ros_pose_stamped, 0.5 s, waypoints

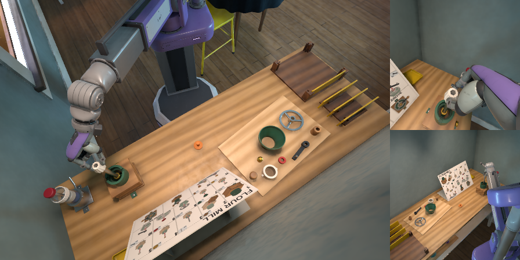R 737 -361 258, 36 13 -93, 32 -95 -1, 3, tips 16 30 122, 16 64 123, 7 32 70, -8 29 65, -17 31 57. Base. Camera 980 -56 843, -42 4 -91, 25 97 -8
pose: {position: {x: 0.7368, y: -0.3612, z: 0.2577}, orientation: {x: -0.969, y: -0.157, z: -0.190, w: 0.034}}
gripper: {position: 0.0032}
thumb: {thumb_x: 0.0163, thumb_y: 0.0300, thumb_z: 0.1224}
index: {index_x: 0.0156, index_y: 0.0643, index_z: 0.1225}
middle: {middle_x: 0.0067, middle_y: 0.0322, middle_z: 0.0700}
ring: {ring_x: -0.0081, ring_y: 0.0287, ring_z: 0.0646}
little: {little_x: -0.0168, little_y: 0.0312, little_z: 0.0569}
base: {forward: 0.0000, left: 0.0000, turn_left: 0.000}

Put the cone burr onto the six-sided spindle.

pose: {position: {x: 0.7360, y: -0.3619, z: 0.2288}, orientation: {x: -0.969, y: -0.157, z: -0.190, w: 0.034}}
gripper: {position: 0.0000}
thumb: {thumb_x: 0.0163, thumb_y: 0.0500, thumb_z: 0.1144}
index: {index_x: 0.0183, index_y: 0.0468, index_z: 0.1186}
middle: {middle_x: 0.0066, middle_y: 0.0323, middle_z: 0.0704}
ring: {ring_x: -0.0078, ring_y: 0.0293, ring_z: 0.0633}
little: {little_x: -0.0158, little_y: 0.0311, little_z: 0.0584}
base: {forward: -0.0001, left: 0.0000, turn_left: 0.000}
